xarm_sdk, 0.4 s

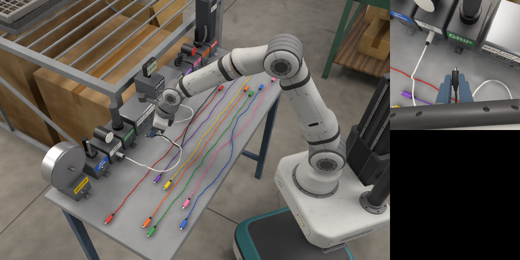R 584 -314 941, 39 -16 -91, -37 -93 0, 12. Base. Camera 711 588 1956, -21 -63 -75, -95 31 0
arm.set_servo_cartesian([584.4, -313.7, 940.7, 179.8, -25.1, -21.6])
arm.set_gripper_position(91)
base.move(0.0, 0.0, 0.0)

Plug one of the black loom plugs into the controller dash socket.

arm.set_servo_cartesian([569.3, -347.3, 919.6, 179.9, -25.1, -38.8])
arm.set_gripper_position(54)
base.move(0.1, 0.0, 0.0)
